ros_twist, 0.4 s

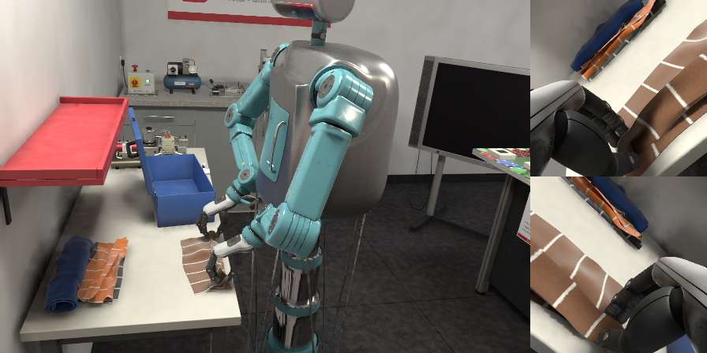R 259 -154 31, 10 0 -99, 99 -3 10, 18, tips 15 29 124, 21 61 126, 4 63 125. L 252 85 30, 10 0 -100, -99 2 -10, 18, tips 15 -30 124, 21 -63 126, 4 -62 124. Base. Camera 405 1156 768, -21 -90 -37, -98 20 6

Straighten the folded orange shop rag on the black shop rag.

right_twist: {linear: {x: -0.050, y: 0.000, z: 0.011}, angular: {x: -0.01, y: 0.23, z: 0.00}}
right_gripper: {position: 0.031}
right_thumb: {thumb_x: 0.000, thumb_y: 0.000, thumb_z: 0.000}
right_index: {index_x: 0.001, index_y: 0.003, index_z: 0.001}
right_middle: {middle_x: 0.000, middle_y: 0.003, middle_z: 0.002}
left_twist: {linear: {x: -0.048, y: 0.001, z: 0.010}, angular: {x: 0.01, y: 0.22, z: -0.01}}
left_gripper: {position: 0.030}
left_thumb: {thumb_x: 0.000, thumb_y: -0.003, thumb_z: 0.000}
left_index: {index_x: 0.000, index_y: 0.001, index_z: 0.000}
left_middle: {middle_x: 0.000, middle_y: -0.007, middle_z: 0.001}
cmd_vel: {linear: {x: 0.000, y: 0.000}, angular: {z: 0.000}}
